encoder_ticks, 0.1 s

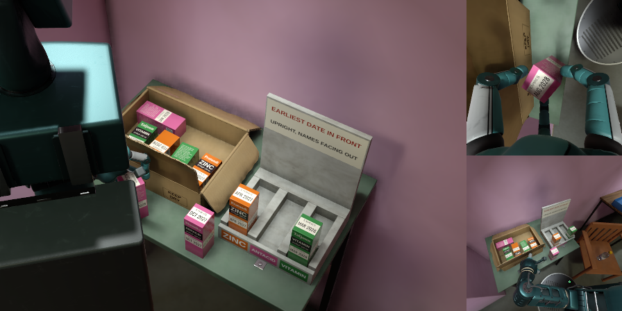R joints -10 -7 120 -60 -96 -113, 365 -94 890, 10 -32 -94, -27 90 -34, 62, tips 0 -40 153, 34 20 152, -34 19 152. Torso joints 722. Camera -525 -99 2002, 63 -17 -76, -22 -97 3
1930,1967,3415,1367,954,764,62,0,-40,153,34,20,152,-34,19,152,722

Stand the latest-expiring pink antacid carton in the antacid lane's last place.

1930,1966,3413,1368,955,765,59,0,-37,153,32,19,152,-32,18,152,722
